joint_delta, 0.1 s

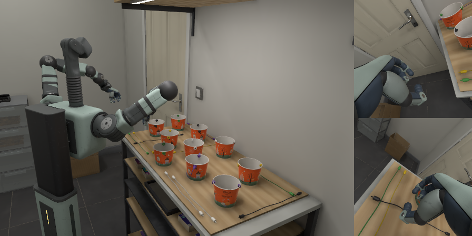R joints 138 40 48 119 28 -16 -50, 448 -85 132, -13 11 -99, 66 75 -1, 14, tips 14 21 90, 14 58 92, 5 36 62, -8 33 55. L joints 161 35 32 116 38 -13 -12, 501 189 216, 0 -18 -98, -100 1 0, 14, tips 14 -21 91, 14 -58 92, 5 -37 62, -9 -34 55. Torso joints 705. Base. Camera -705 -1022 677, 81 49 -32, 53 -85 2

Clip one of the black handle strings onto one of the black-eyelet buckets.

R466473504483464470442499t500500500i500500500m500500499r500500499 L500500500500500500500499t500500500i500500499m500500500r500500500 B500500500
